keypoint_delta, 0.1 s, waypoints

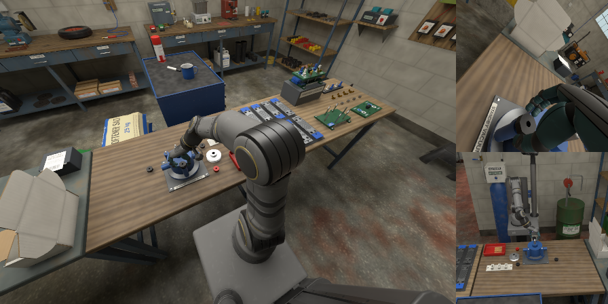R -193 529 361, 1 100 0, -100 1 -5, 39, tips 12 14 104, 20 65 105, 6 65 105. Base. Camera 660, 0 78 63, 100 0 0

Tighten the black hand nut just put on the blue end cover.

R502500500494500529500499474t500501500i500500500m500501500 B500499500
